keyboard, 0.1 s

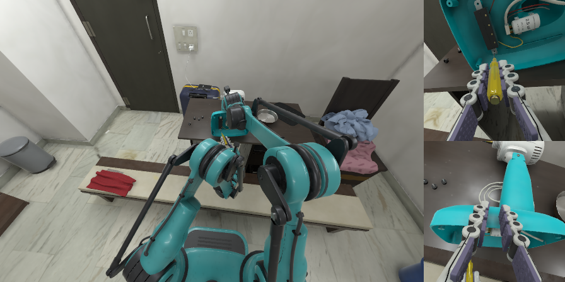R 93 554 712, 3 69 72, 100 -1 -2, 17. L 76 698 597, -19 19 96, 98 12 17, 14. Camera 766, 0 77 64, 100 0 0

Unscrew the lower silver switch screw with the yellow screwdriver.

L> s1 k2 e2 j12 x14
